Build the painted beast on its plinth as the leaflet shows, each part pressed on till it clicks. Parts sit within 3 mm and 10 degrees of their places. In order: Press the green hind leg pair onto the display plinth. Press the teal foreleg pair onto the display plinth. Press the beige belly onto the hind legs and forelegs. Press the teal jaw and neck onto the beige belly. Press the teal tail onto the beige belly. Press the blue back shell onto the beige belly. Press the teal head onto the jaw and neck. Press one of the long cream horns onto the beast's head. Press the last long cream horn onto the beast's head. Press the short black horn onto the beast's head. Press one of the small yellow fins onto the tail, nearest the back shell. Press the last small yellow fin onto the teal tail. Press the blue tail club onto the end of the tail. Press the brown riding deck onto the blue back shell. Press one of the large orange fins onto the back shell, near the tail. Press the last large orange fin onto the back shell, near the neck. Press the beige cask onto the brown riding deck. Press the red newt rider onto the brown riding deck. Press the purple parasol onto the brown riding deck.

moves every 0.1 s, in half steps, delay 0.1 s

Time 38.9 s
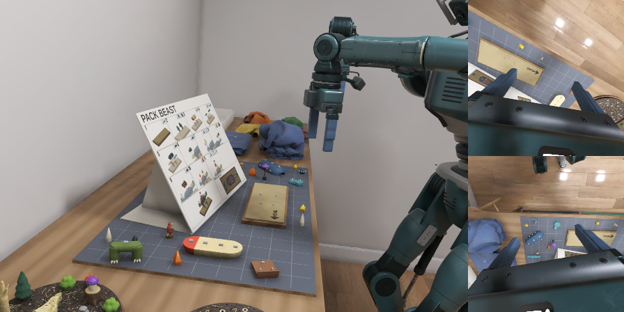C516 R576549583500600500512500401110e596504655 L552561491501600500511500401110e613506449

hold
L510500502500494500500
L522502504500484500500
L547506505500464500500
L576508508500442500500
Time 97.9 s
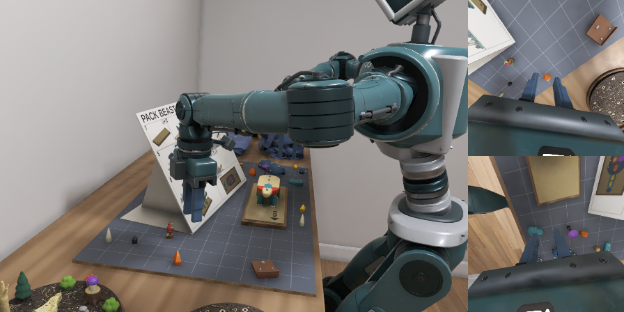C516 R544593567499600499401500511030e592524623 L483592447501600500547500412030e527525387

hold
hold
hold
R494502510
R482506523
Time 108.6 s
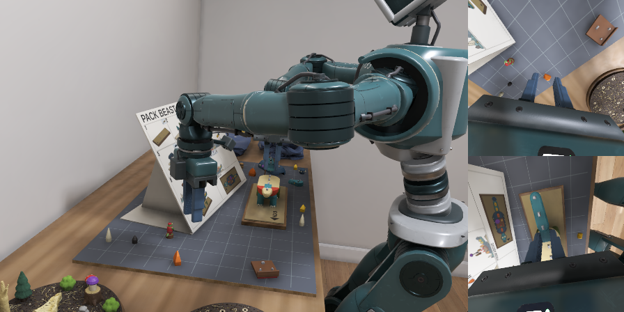C516 R529593534500600501600500490017e563526601 L483592447501600500547500412030e527526387

R501512497
R500506500
hold
hold
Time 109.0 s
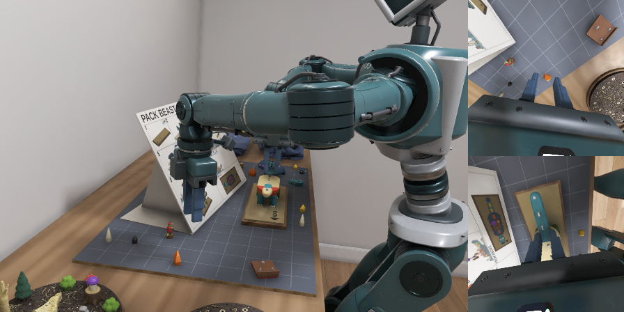C516 R529595534500600500599500487017e562528600 L483592447501600500547500412030e527526387

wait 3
R497500499
R496502497501498502500
R497506499
R500506500500500500500
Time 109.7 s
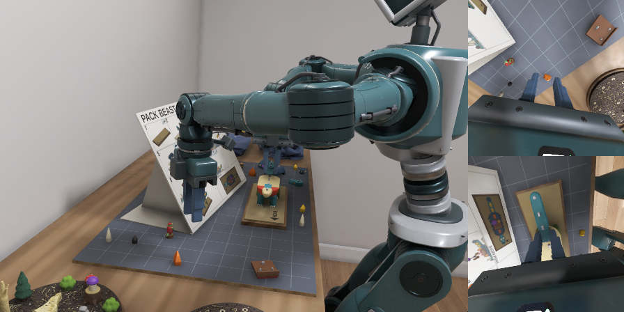C516 R528596534500600500599500488017e562528599 L483592447501600500547500412030e527526387

R500506500
R500508500
R500508500
R500506500
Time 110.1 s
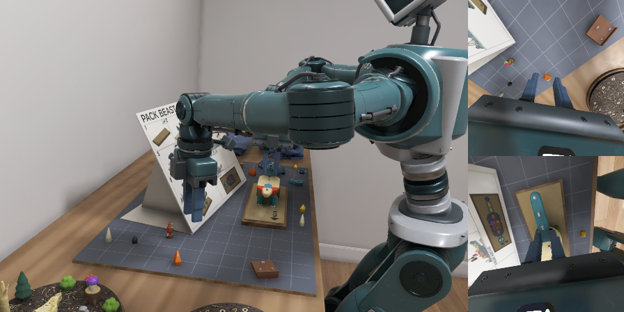C516 R528597534500600500599500488017e562529599 L483592447501600500547500412030e527526387

hold
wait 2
R500510500
R500516500
R498522501
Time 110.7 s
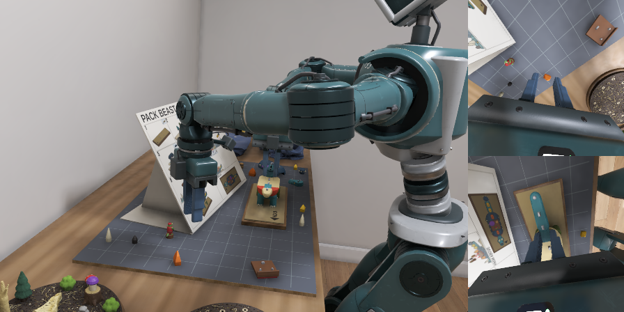C516 R528598533500600500599500488017e562529599 L483592447501600500547500412030e527526387

R498528501e498508496
Re497506495 Le500502500
R500526500
R500514500
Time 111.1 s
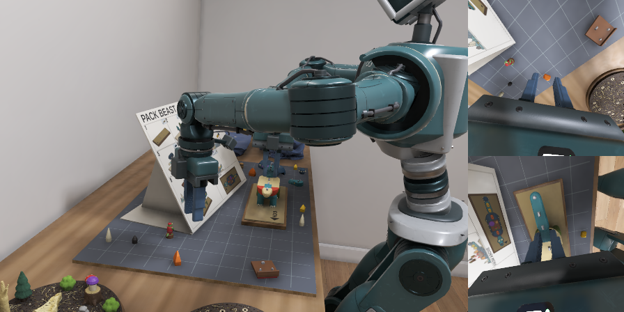C516 R528598534500600500599500488017e562528599 L483592447501600500547500412030e527525387

R500502500
R500496500
R500492500
hold
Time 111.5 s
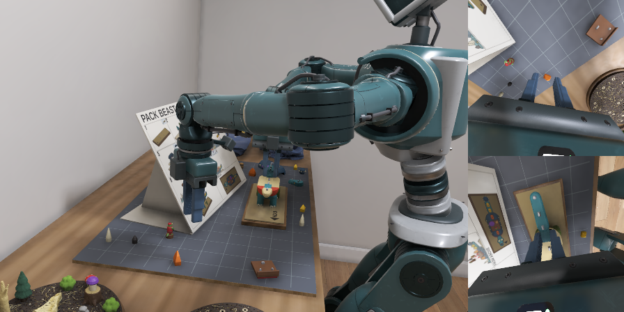C516 R528598534500600500599500488017e562528599 L483592447501600500547500412030e527526387

R499494498
hold
hold
R500496500
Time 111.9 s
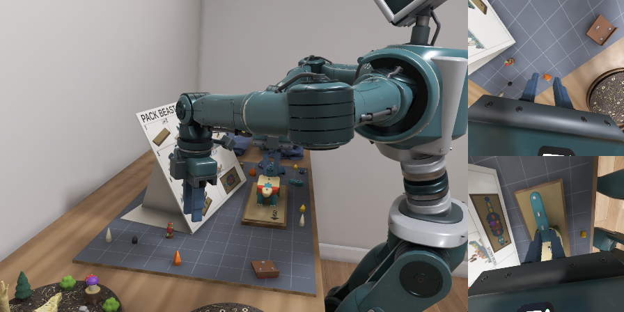C516 R528597534500600501599500488017e562528599 L483592447501600500547500412030e527526387

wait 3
R500500500
R500504500498500501510
R500504500498500501506
hold
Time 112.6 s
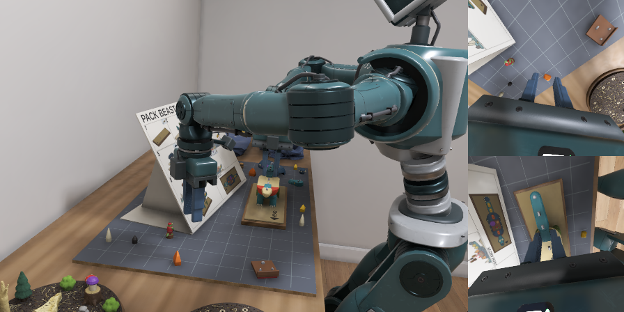C516 R528598534500600501599500488023e562528599 L483592447501600500547500412030e527526387

hold
R500498500
R500486500
R501472502
R503462510500498500500
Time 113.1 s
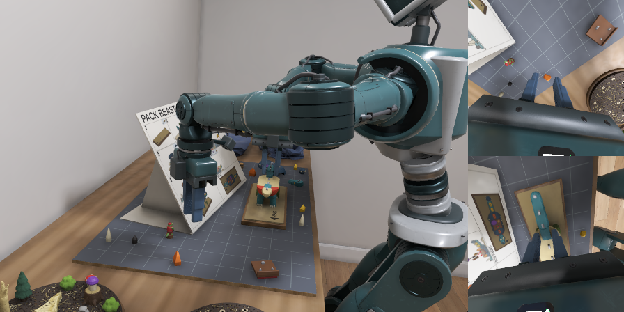C516 R528595534499600500599501488023e562527599 L483592447501600500547500412030e527526387

R505462522500494500496
R508480550500486500500
R510504576499480498500
R513518599499474498500
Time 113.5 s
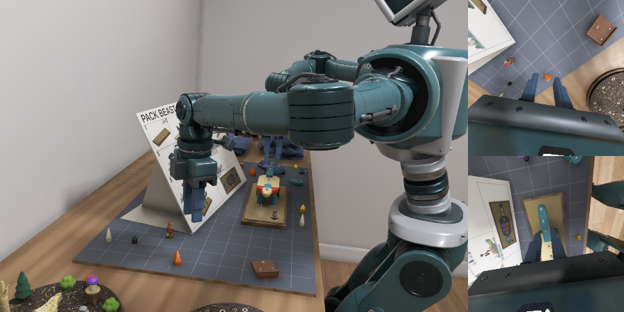C516 R529590542499600500600501495019e566524604 L483592447501600500547500412030e527526387

R515522612500470500500
R517522615500470500500
R517522615500470500500e580500549
R515522616500470500500
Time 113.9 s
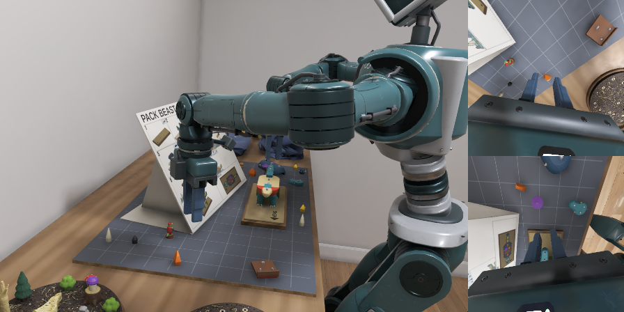C516 R533595566500600500599500517019e582526618 L483592447501600500547500412030e527526387

R514522614500470500500
R516522613502470499500
R513520608502470499500
R510518589500476500500
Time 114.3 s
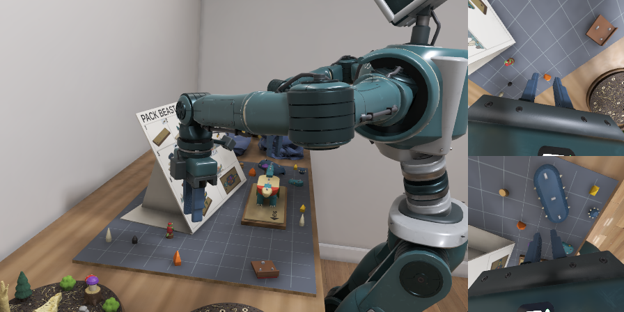C516 R536599592500600500592500539019e599527626 L483592447501600500547500412030e527526387

R509514565500482500500
R506514537
R501518515500496500500
R499514503
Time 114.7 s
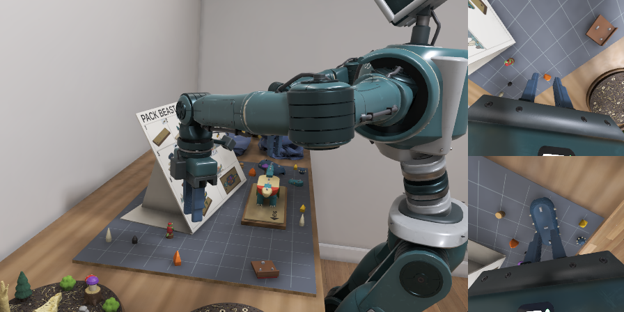C516 R538603605500600500587500549019e606528628 L483592447501600500547500412030e527526387

hold
hold
hold
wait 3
R499510503503498501500
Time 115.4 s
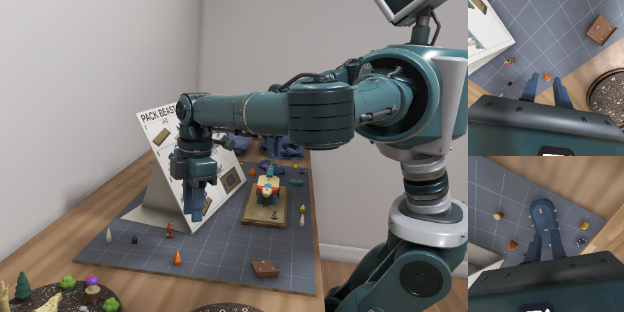C516 R538604605500600500587500549019e606529628 L483592447501600500547500412030e527526387

R498522505
R497528504
R498528501e495506498
R500520500e495502498
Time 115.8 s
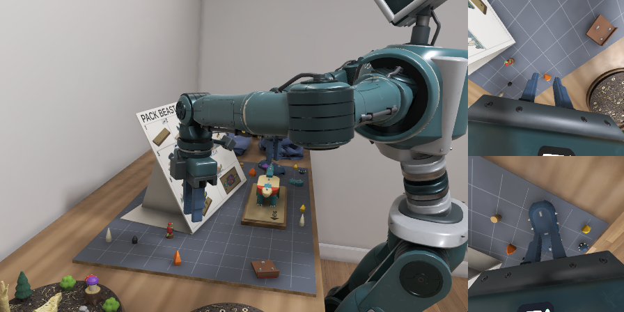C516 R537608605500600501587500550019e605530628 L483592447501600500547500412030e527526387

Re500500500
hold
R500502500500500500497
hold
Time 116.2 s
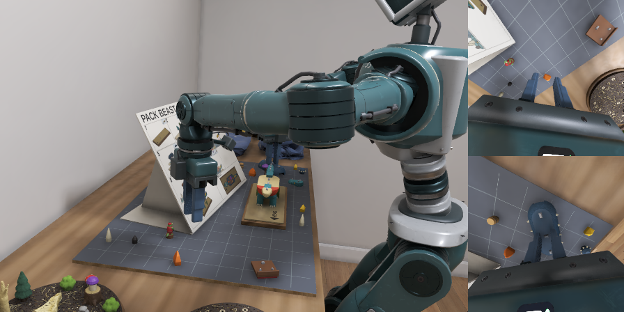C516 R538610605500600501587500550019e605531628 L483592447501600500547500412030e527525387

R500504500500500500497
hold
R500504500500500500497
hold
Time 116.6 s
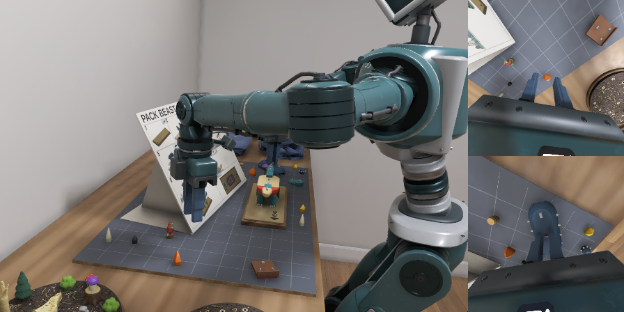C516 R537610605500600501586500550013e605531628 L483592447501600500547500412030e527525387

R500504500500500500497
hold
hold
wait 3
R500490500
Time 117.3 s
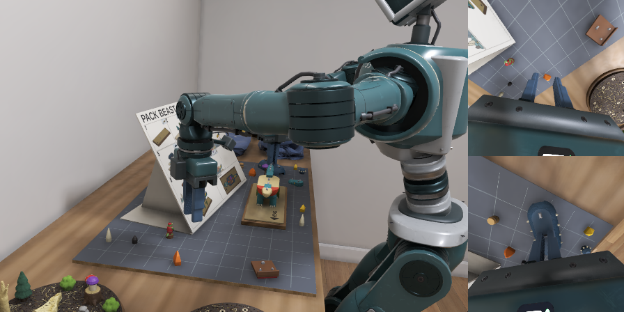C516 R537610605500600501586500550008e605531628 L483592447501600500547500412030e527525387

R500472500
R500442500
R502424499
R500422491500494500500
